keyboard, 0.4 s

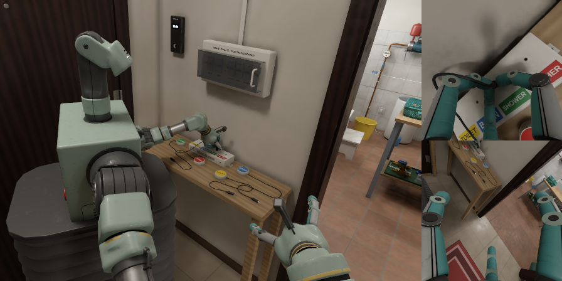R 209 435 449, 15 46 87, 99 -8 -13, 142, tips 0 -82 147, 71 41 147, -71 41 147. L 90 709 1340, 48 78 40, 55 8 -83, 5, tips 0 16 133, 5 -5 130, -5 -8 130. Base. Camera 1569, 3 45 89, 100 -7 0

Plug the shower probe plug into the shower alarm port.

L> a1 r7 s1 z25 thumb 0 12 6 index 16 -9 8 middle -14 -6 7
